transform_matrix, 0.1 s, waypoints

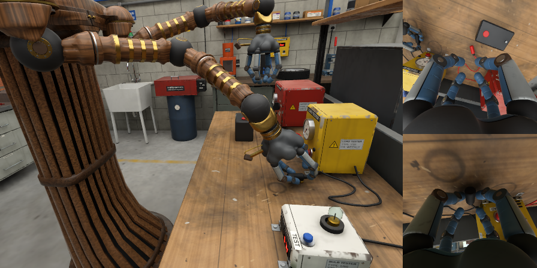R 851 -170 37, 54 13 -83, 57 67 48, 44, tips 0 -28 180, 32 0 180, 1 36 179, -35 0 179. L 753 157 298, 2 -7 -100, -89 44 -5, 40, tips 0 30 178, 30 0 179, 0 -30 179, -30 0 179. Camera 653 -813 442, -17 91 -38, 98 16 -6
right matrix: -0.619 0.572 0.538 0.851 0.733 0.667 0.134 -0.170 -0.282 0.477 -0.832 0.037; gripper: 0.044; thumb: 0.000 -0.028 0.180; index: 0.032 0.000 0.180; middle: 0.001 0.036 0.179; ring: -0.035 0.000 0.179
left matrix: -0.446 -0.895 0.020 0.753 -0.894 0.444 -0.067 0.157 0.051 -0.048 -0.998 0.298; gripper: 0.040; thumb: 0.000 0.030 0.178; index: 0.030 0.000 0.179; middle: 0.000 -0.030 0.179; ring: -0.030 0.000 0.179

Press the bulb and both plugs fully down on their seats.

right matrix: -0.619 0.572 0.538 0.850 0.733 0.667 0.134 -0.169 -0.282 0.478 -0.832 0.038; gripper: 0.036; thumb: 0.000 -0.018 0.181; index: 0.025 0.000 0.181; middle: 0.000 0.036 0.179; ring: -0.036 0.000 0.179
left matrix: -0.446 -0.895 0.022 0.753 -0.894 0.444 -0.066 0.158 0.050 -0.049 -0.998 0.298; gripper: 0.039
